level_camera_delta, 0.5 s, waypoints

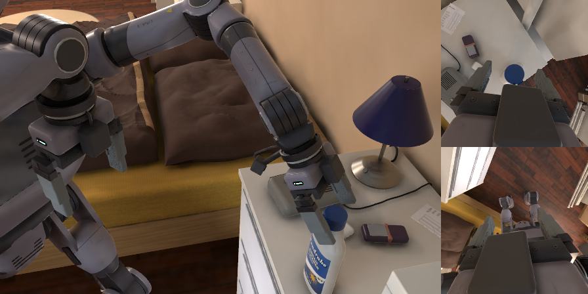R -185 403 408, 0 100 0, -55 0 -84, 94. L 197 527 451, 48 83 -29, -54 1 -84, 94. Camera 734, 0 64 77, 100 0 0

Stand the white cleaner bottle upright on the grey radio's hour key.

R500500500 L506510495500500500440
